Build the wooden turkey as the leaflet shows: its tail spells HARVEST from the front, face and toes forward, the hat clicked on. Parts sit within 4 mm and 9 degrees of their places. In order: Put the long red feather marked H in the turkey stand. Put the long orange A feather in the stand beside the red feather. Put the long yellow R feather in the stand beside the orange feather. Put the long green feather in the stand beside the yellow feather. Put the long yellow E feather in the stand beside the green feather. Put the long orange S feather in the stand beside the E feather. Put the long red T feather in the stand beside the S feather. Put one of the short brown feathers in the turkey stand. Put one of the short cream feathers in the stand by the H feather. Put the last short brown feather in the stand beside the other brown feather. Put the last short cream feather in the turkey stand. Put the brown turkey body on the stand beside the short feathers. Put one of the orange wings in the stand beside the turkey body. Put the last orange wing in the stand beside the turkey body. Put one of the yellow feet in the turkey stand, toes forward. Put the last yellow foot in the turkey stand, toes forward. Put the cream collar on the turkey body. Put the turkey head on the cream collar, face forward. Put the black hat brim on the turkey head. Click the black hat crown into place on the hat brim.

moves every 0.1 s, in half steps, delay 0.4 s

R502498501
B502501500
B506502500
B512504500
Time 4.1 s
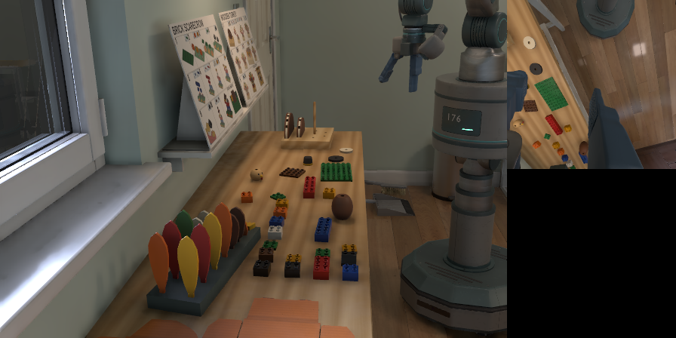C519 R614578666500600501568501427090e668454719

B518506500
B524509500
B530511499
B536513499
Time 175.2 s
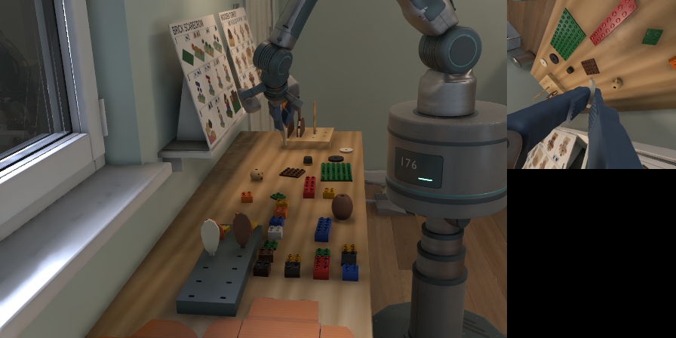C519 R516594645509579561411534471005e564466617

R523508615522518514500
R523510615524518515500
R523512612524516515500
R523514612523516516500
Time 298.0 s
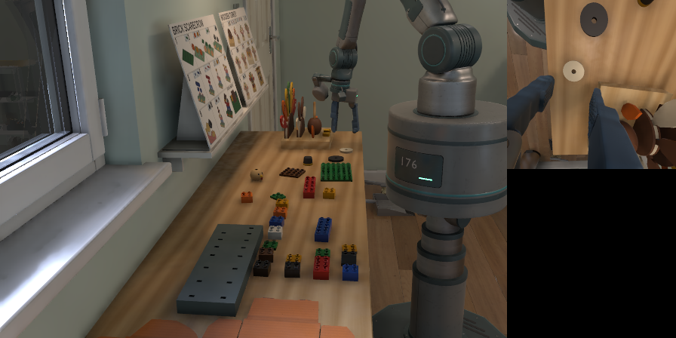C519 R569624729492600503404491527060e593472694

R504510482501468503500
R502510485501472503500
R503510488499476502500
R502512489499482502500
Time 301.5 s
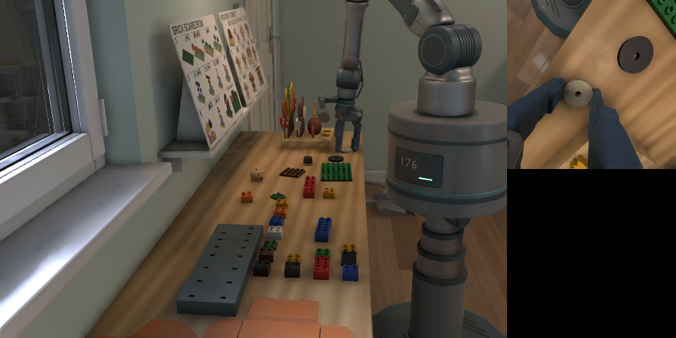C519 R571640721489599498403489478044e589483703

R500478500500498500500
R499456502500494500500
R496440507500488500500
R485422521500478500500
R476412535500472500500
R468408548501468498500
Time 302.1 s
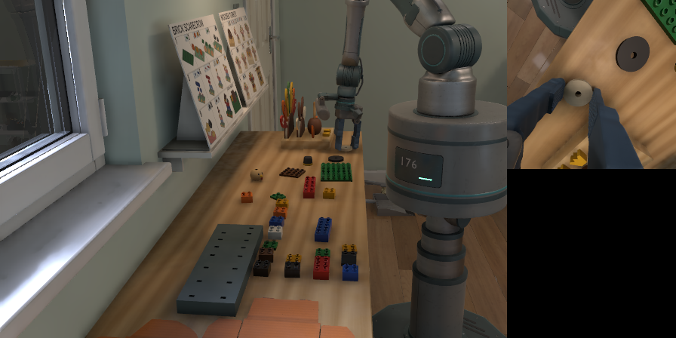C519 R570635722489599498404489476044e591479700

R464410555501466498500
R460416562498466499500
R456420564497466501500
R457428563499468502500
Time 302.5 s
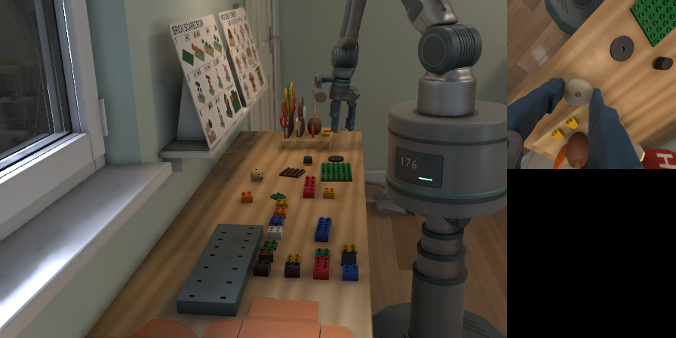C519 R566618729490599496410489459044e595470692

R460438558500472500500
R464454551500476500500
R470470545500480500500
R476492535501486503500
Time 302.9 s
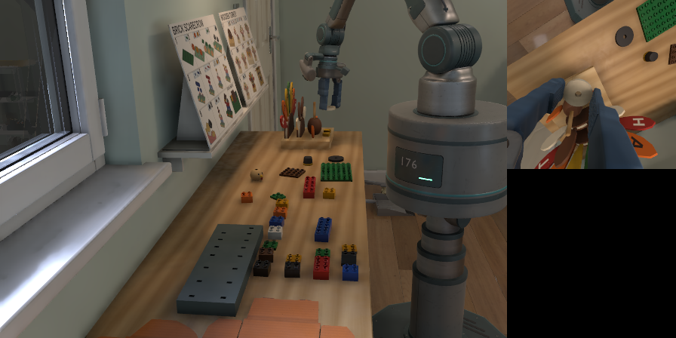C519 R557601742492599493422489438044e595468690

R484508523501492503500
R490516513
R497514505
R500506500
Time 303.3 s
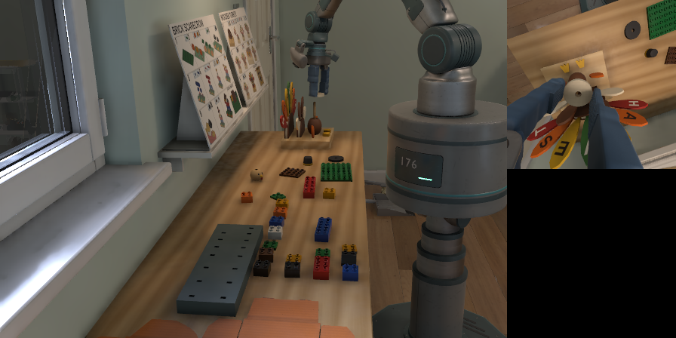C519 R551595752493599492432489428044e593471693

R501500498
hold
hold
R499502497498500499500
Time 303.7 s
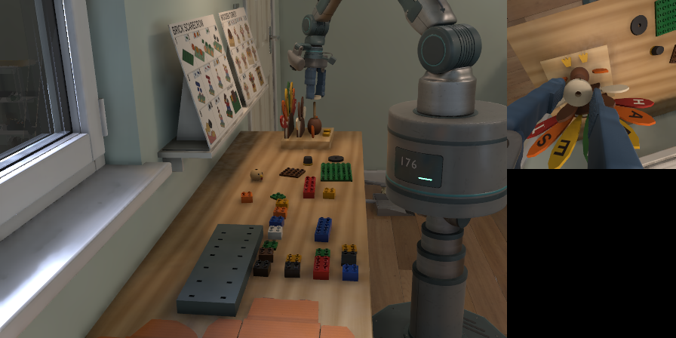C519 R549598754492599492433489427044e592474695

R499506497
R501510498498500499500
R501512498
R501514498
R501516498
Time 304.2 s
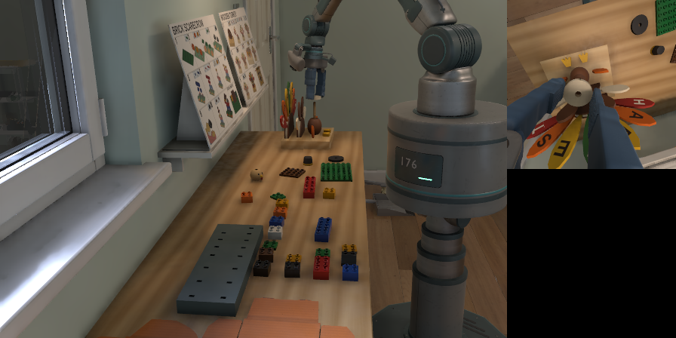C519 R549599754493599491433489427044e591474696

R501522498
R501532498
R501542498
R501546498
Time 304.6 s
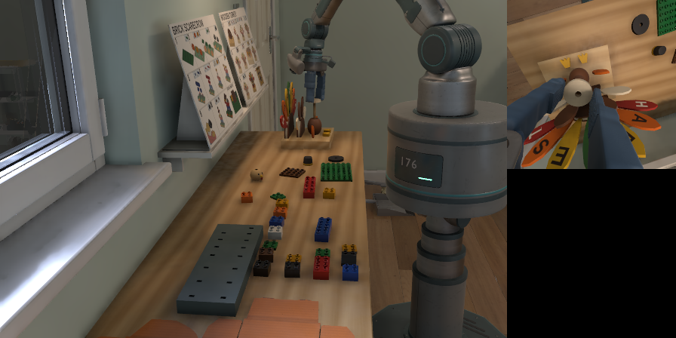C519 R549602754493599491433488427044e591476697

R501542498
R501532498
R501520498
R501510498
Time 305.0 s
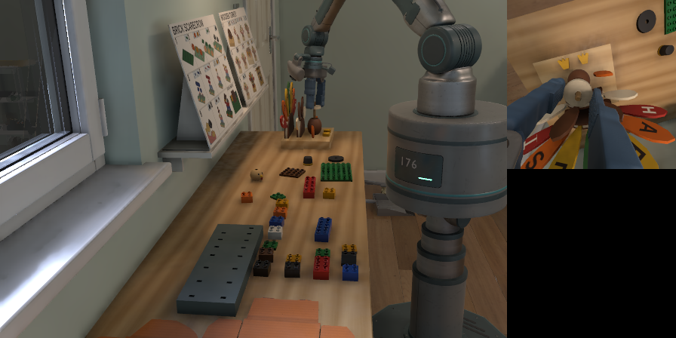C519 R549610754493599491433488427044e589481700

R501504498
hold
hold
R501498498500500500510
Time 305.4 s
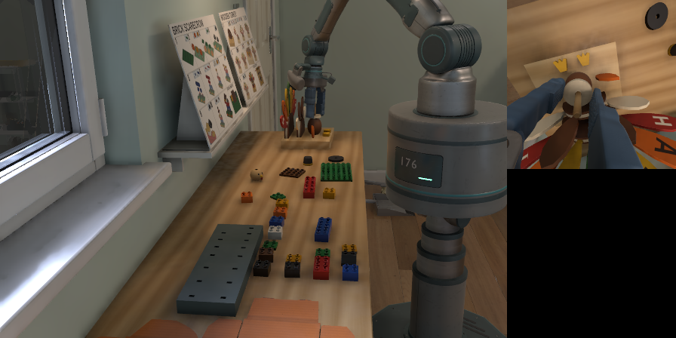C519 R549616754493599491433488427044e588484702

hold
hold
hold
hold
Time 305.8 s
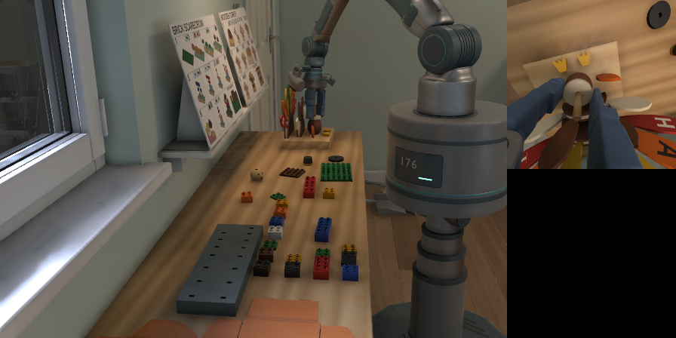C519 R549617754493599491433489427044e587484702

hold
R499490497
R498480496
R499466497
R503454499
R507438497
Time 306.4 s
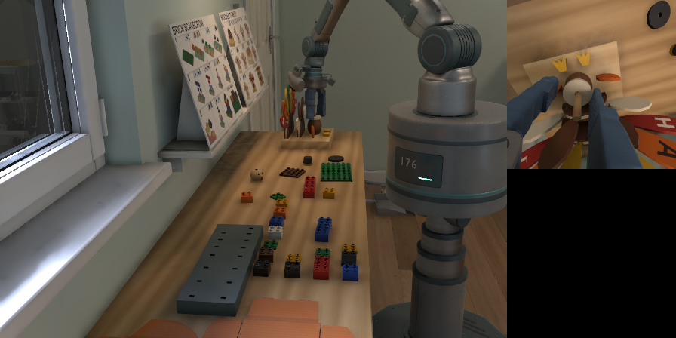C519 R549617754493599491433488427054e587484702

R509426485
R510422464
R512426442
R511442429500498500500
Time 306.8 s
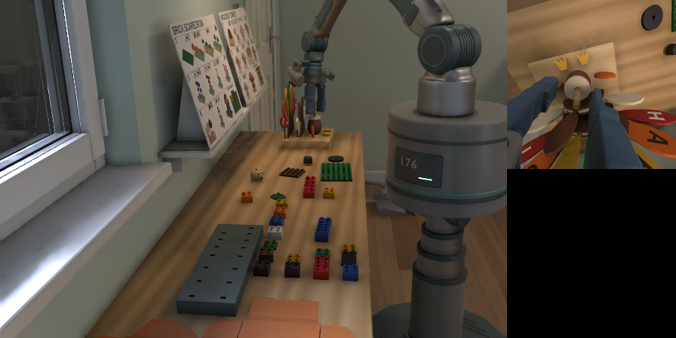C519 R549609754493599491433489427054e590479699

R503460422500496500500
R488480413501490503500
R472496403502482504500
R462510397504478505500
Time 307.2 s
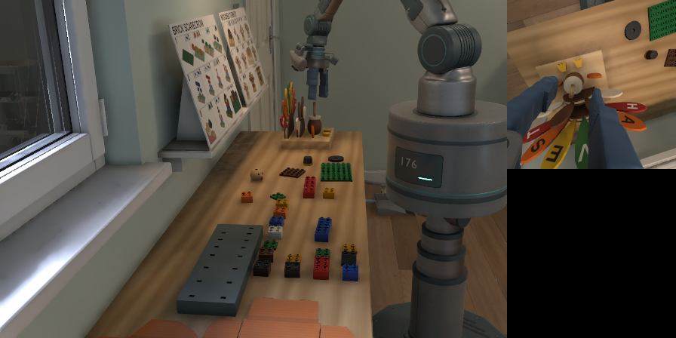C519 R551594745493599491433489427054e594466688

R453518396504478505500
R448524400504478505500
R446528404504478505500
R444532407506478506500
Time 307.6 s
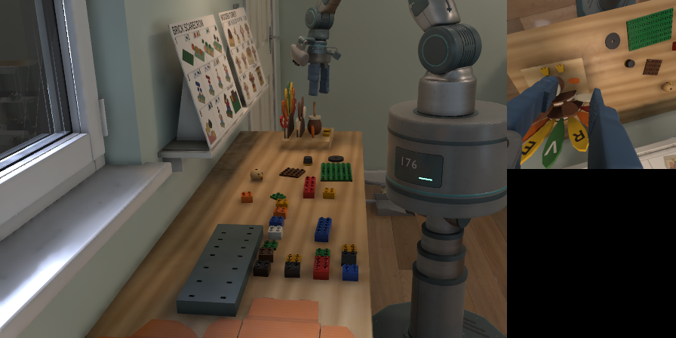C519 R548591727492599493440489421054e593459676

R443534406506478506500
R442536408504478505500
R441538410504478505500
R441540412506478506500
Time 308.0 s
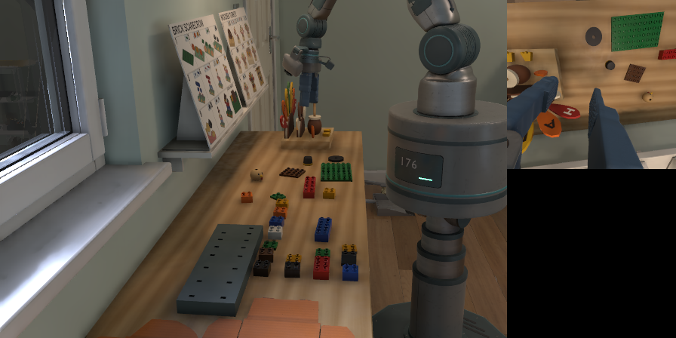C519 R537597706490599495454491412054e586459668

R441538412506478506500
R441540412506478506500
R440542414506476506500
R440544414506478506500
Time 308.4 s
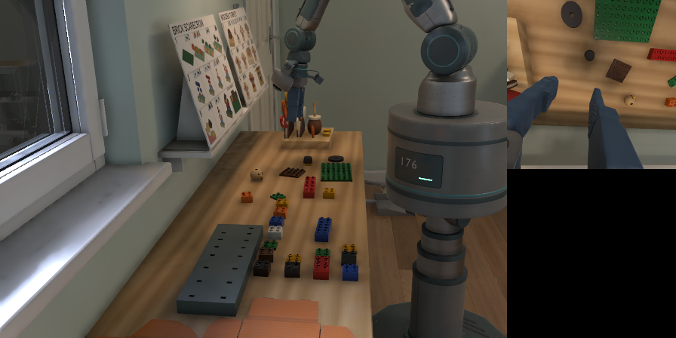C519 R524605687487599498469494405054e575462661

R442542418505480503500
R448542428503484502500
R455540440502490504500
R465534453
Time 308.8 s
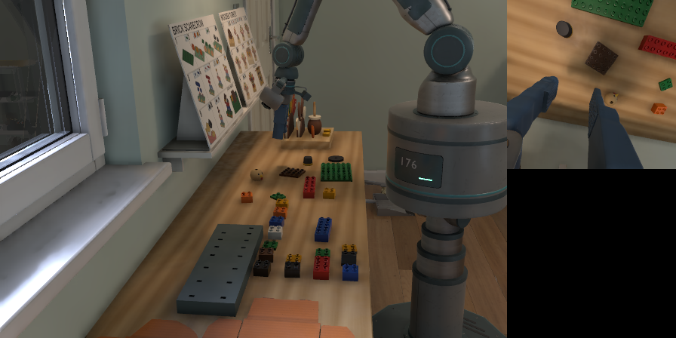C519 R511614669485599500485498401054e564468652

R474528465
R485522479
R492516490
R498506496
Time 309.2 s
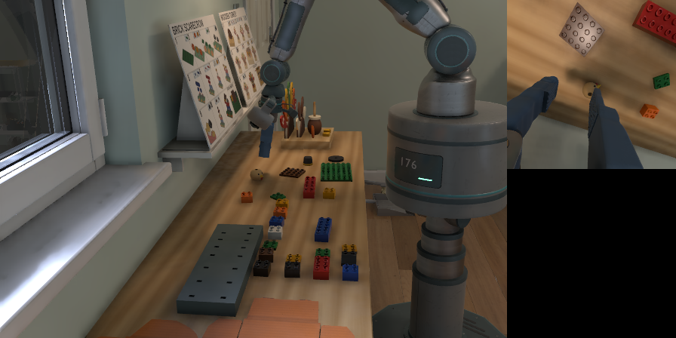C519 R501624655483599502495501400054e554476644

hold
hold
R503498499500498500500
hold
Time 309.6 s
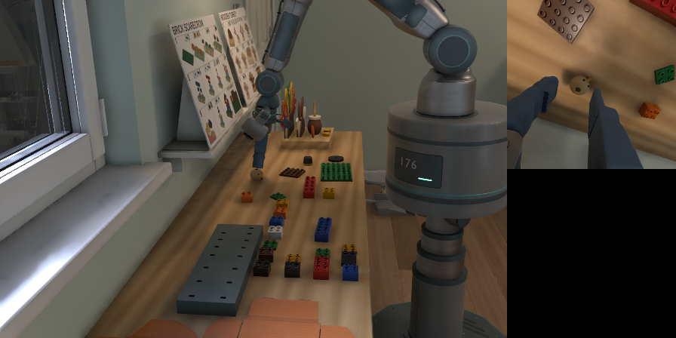C519 R497628651483598502495501400054e551479643

hold
hold
hold
hold
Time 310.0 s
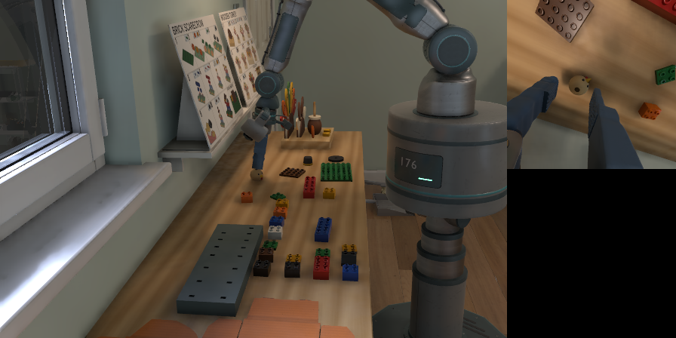C519 R497629651483598501496501400054e551480643

R503496502
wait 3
R503500499500502500500
R502504501500504500500
R499508502499506502500
R497514501499506502500
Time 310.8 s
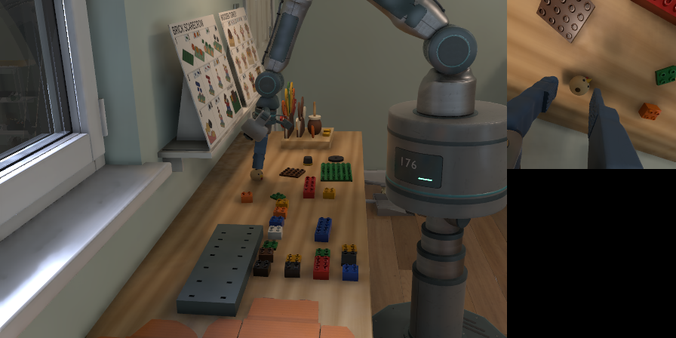C519 R497628651483598501496501400054e551479643

R497524501
R494532501
R497530505
R500524507
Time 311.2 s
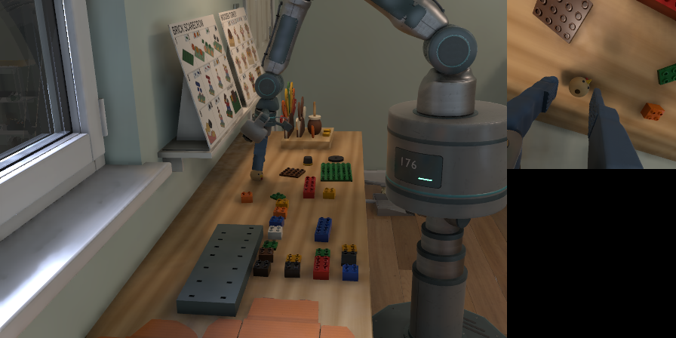C519 R497631651482598501492500400054e550481643

R500514507
R500508504
R501502503
hold
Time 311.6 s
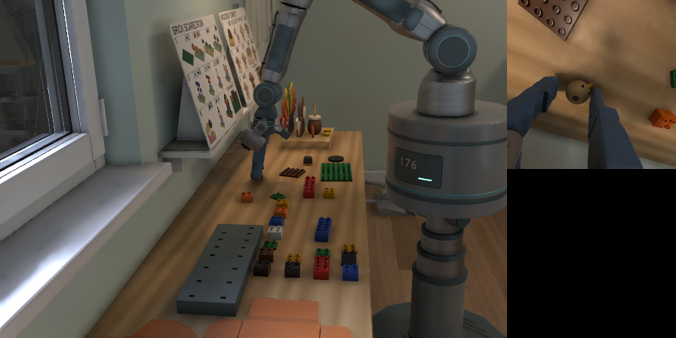C519 R496637652483598501492500400054e546487644

hold
hold
R502496501500500500477
hold
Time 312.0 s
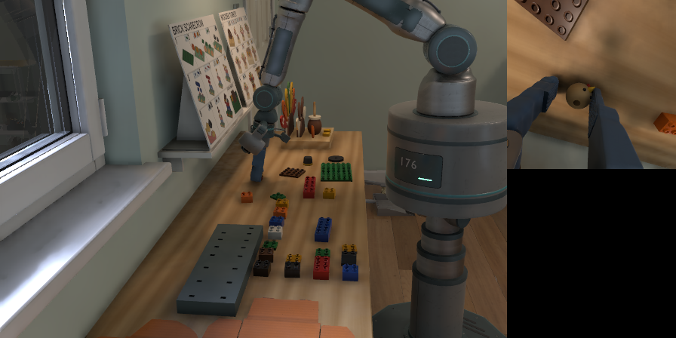C519 R496639653482598502492500400054e545488645

hold
hold
hold
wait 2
R503498499500500500490
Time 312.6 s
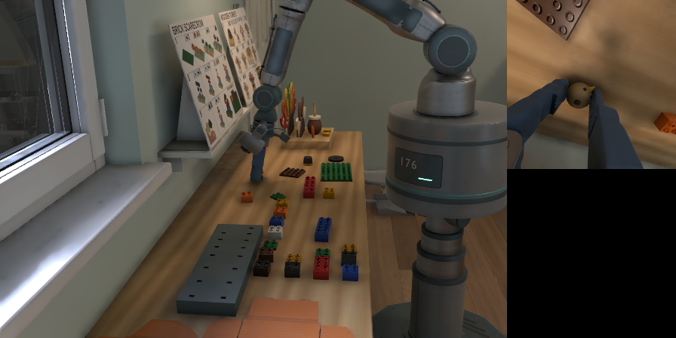C519 R496639653482598502492500400039e545488645

hold
hold
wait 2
R503488499
R503478502
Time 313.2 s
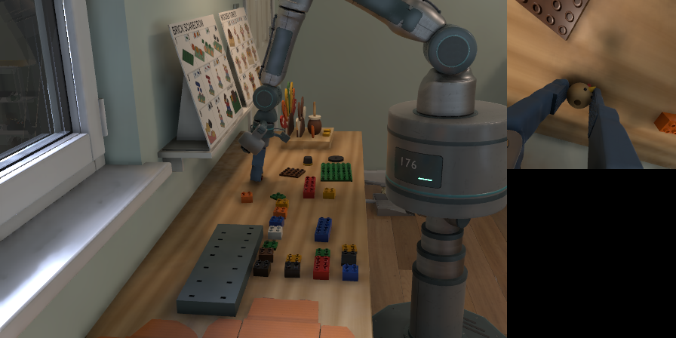C519 R496639653483598502492500400039e545488645

R509466512
R518460528
R531454549
R542454566
R549452581500496500500
R554452587501492498500
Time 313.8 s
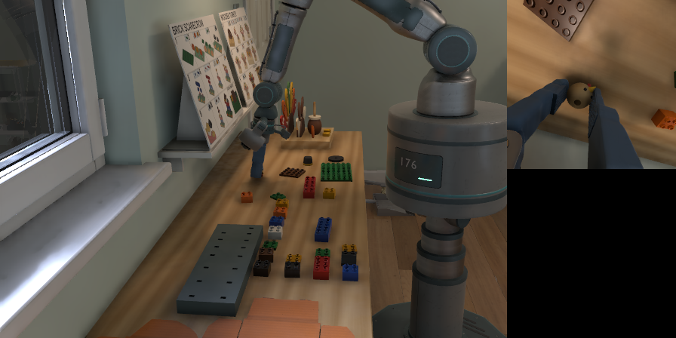C519 R497634654482598502492500400039e549483646

R557454591501486498500
R557456591501480498500
R557458591501476498500
R557458591501476498500
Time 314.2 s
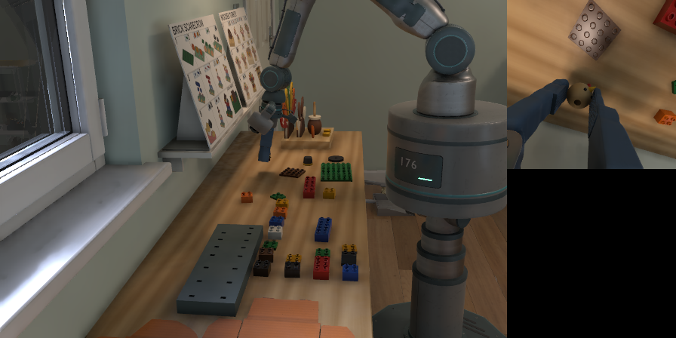C519 R505625669482598501494500400039e558475656

R557458591501476498500
R556460593501478498500
R556460593501478498500
R557460591501476498500
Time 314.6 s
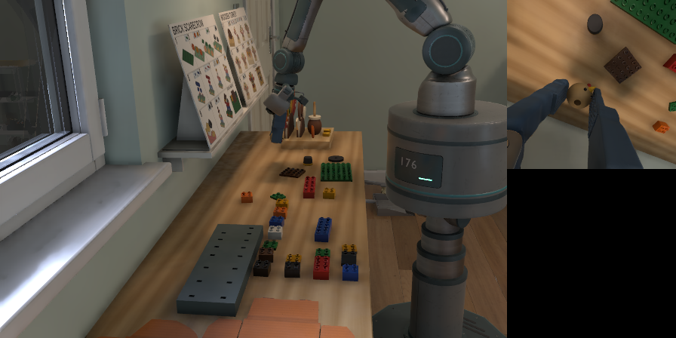C519 R516616688483598499509500400038e570469667

R558460592503476499500
R558462592500476500500
R557464594500476500500
R556466593500478500500
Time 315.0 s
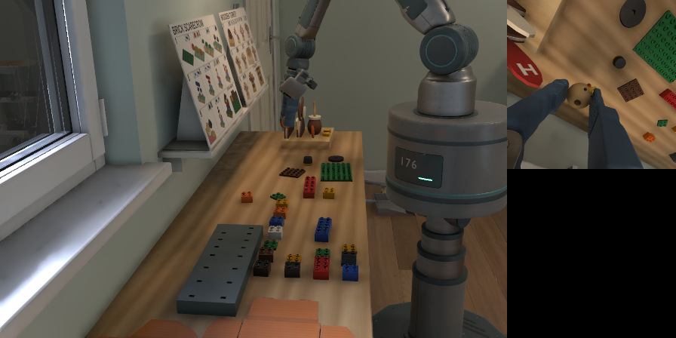C519 R528608707484599495525500403039e581465675

R556468593503486499500
R554472592503492499500
R550478582
R545486572
